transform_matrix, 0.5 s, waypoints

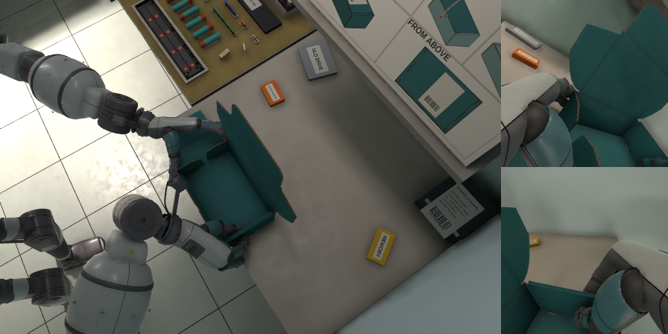R 726 -233 38, 57 14 -81, 24 -97 0, 3, tips 22 45 153, 25 68 154, 5 68 154. L 706 -36 42, 21 -91 -36, -97 -23 -1, 119, tips 21 35 140, 30 -149 142, 6 -149 142. Base. Camera 753 -398 934, 6 33 -94, 94 -34 -6
right matrix: 0.784 0.240 0.572 0.726 0.195 -0.971 0.140 -0.233 0.589 0.002 -0.808 0.038; gripper: 0.003; thumb: 0.022 0.045 0.153; index: 0.025 0.068 0.154; middle: 0.005 0.068 0.154
left matrix: 0.074 -0.974 0.214 0.706 -0.349 -0.227 -0.909 -0.036 0.934 -0.007 -0.357 0.042; gripper: 0.119; thumb: 0.021 0.035 0.140; index: 0.030 -0.149 0.142; middle: 0.006 -0.149 0.142
base: 0.000 0.000 0.000

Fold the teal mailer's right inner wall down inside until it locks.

right matrix: 0.786 0.241 0.569 0.726 0.201 -0.971 0.133 -0.233 0.584 0.010 -0.811 0.035; gripper: 0.000; thumb: 0.025 0.081 0.137; index: 0.029 0.045 0.144; middle: 0.006 0.058 0.149
left matrix: 0.073 -0.976 0.207 0.704 -0.351 -0.220 -0.910 -0.031 0.934 -0.006 -0.358 0.043; thumb: 0.022 0.035 0.139; index: 0.030 -0.146 0.144; middle: 0.006 -0.138 0.150
